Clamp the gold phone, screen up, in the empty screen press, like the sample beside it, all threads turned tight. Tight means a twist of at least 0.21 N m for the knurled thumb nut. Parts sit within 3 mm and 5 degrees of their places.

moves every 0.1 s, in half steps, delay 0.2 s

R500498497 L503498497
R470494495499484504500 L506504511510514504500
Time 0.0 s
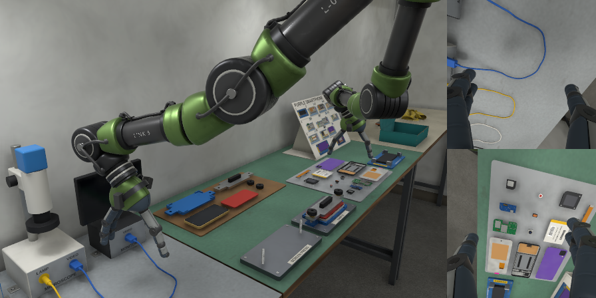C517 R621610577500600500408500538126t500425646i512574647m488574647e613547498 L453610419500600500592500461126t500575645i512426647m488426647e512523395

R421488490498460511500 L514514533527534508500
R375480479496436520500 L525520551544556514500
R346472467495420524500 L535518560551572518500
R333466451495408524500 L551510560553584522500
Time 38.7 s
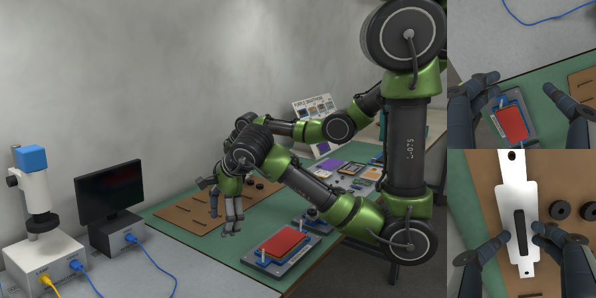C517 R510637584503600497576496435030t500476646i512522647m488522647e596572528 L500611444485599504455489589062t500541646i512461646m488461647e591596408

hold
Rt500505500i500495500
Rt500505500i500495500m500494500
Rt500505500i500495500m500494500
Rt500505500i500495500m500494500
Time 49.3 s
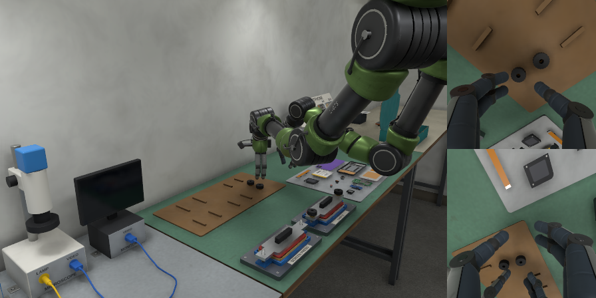C517 R563622584502600497551496414038t500472645i512527647m488527647e631593513 L534629572500600496497504600037t500528645i512473647m488473647e560572473

hold
L500512494
L504526491
L505540489
L505544489
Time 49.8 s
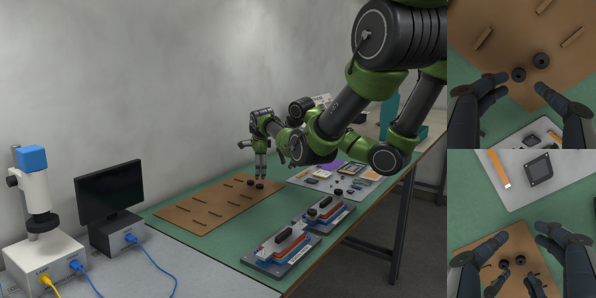C517 R563622583502600497551496414038t500472645i512527647m488527647e631593513 L534629571500600496497504600037t500528645i512473647m488473647e560572473

L503542493
L502536494
L502524496
hold
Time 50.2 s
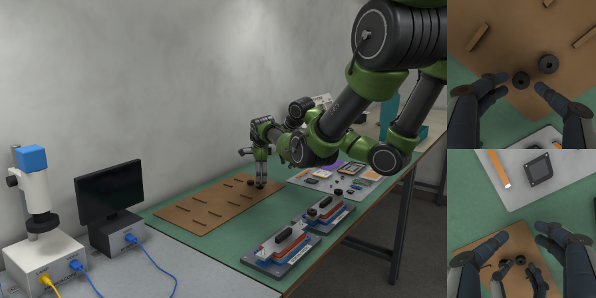C517 R563622583502600497551496414038t500472645i512527647m488527647e631593513 L535636570500600496497504600037t500528645i512473647m488473647e560573472

hold
hold
Lt500496500i500505500m500504500
Lt500495500i500506500m500505500
Lt500495500m500505500
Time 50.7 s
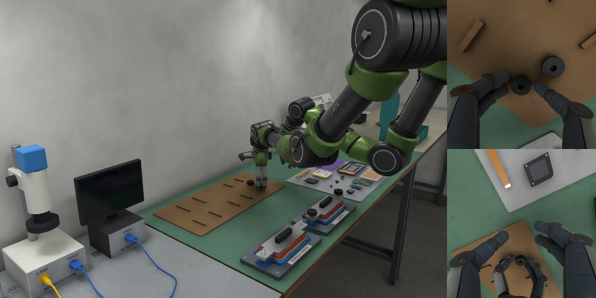C517 R563622583502600497551496414038t500472645i512527647m488527647e631593513 L535640570500600496497504600037t500528645i512473647m488473647e560573472

Lt500495500i500506500m500505500
Lt500495500i500506500m500505500
Lt500495500i500506500m500505500
Lt500501500i500501500m500505500
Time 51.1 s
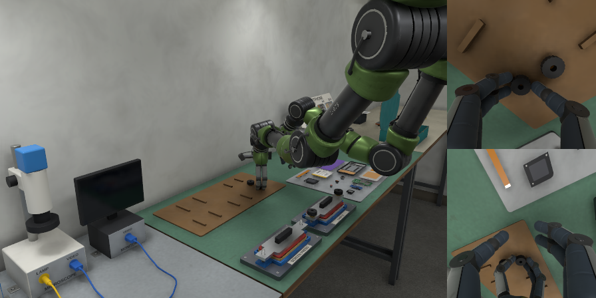C517 R563622583502600497551496414038t500472645i512527647m488527647e631593513 L535640570500600496497504600027t500522645i512479647m488478647e560573472

Lt500498499i500503499m500502499
Lt500493497i500506497m500504498
Lt500488496i500509497m500506498
Li500508497
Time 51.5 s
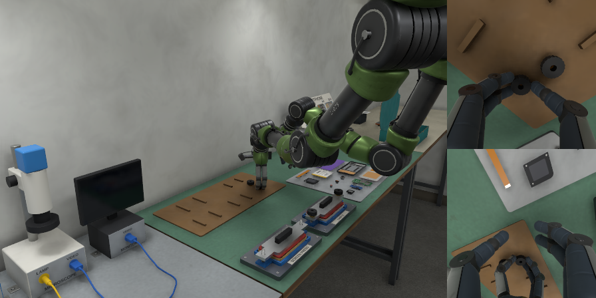C517 R563622583502600497551496414038t500472645i512527647m488527647e631593513 L535640570500600496497504600023t500522646i512481647m488482647e560573472

L501496498t500490497m500506498
L501492498
L499482497
R499498497 L500470496
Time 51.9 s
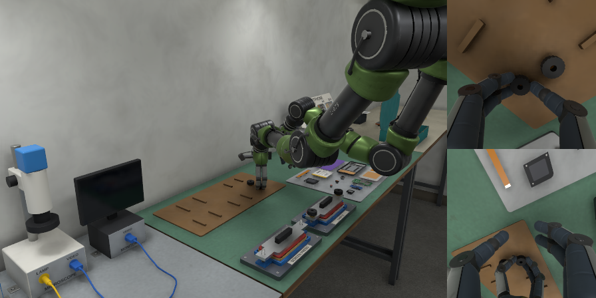C517 R563622583502600497551496414038t500472645i512527647m488527647e631593513 L535640570500600496497504600021t500520645i512481647m488482647e560573472

R484500496500498500500 L498448484500498500500
R466504494500494500500 L499432467500494500500
R438508492500490500500 L496438433500488500500
R413512490500488500500 L492456399500484500500
